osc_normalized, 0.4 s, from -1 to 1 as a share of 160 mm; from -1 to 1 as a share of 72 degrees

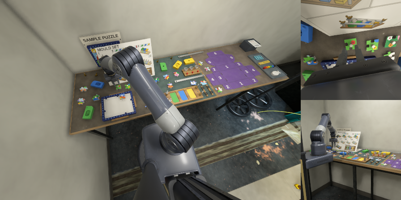R 566 346 58, -1 -1 -100, 30 -95 1, 26. Base. Camera 25 145 732, 46 -7 -89, -15 -99 0

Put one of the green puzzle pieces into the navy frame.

[0.002, -0.005, -0.031, 0.000, 0.000, 0.000, 0.52, 0.000, 0.000, 0.000]
